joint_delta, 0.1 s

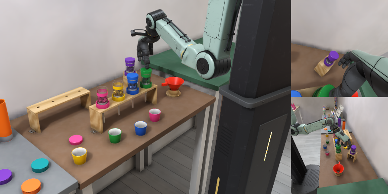R joints -2 -4 114 -13 -77 21, 543 -9 207, -1 1 -100, 94 -34 -1, 87, tips 19 2 148, 31 108 150, 8 108 150, -13 49 80. Torso joints 826. Camera -603 738 733, 74 -49 -47, -54 -84 2

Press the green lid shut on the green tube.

R495490475490536513498t501502500i500500500m500500499r500500500 T499
